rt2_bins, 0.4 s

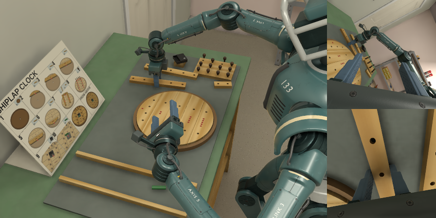R 595 -327 22, -1 0 -100, 3 -100 0, 33. L 454 110 270, 26 -97 0, -62 -16 77, 73. Base. Camera 244 915 1054, 19 -71 -68, -97 -24 -1

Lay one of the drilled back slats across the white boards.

0 128 128 128 128 127 128 255 128 128 128 128 128 128 86 128 128 128
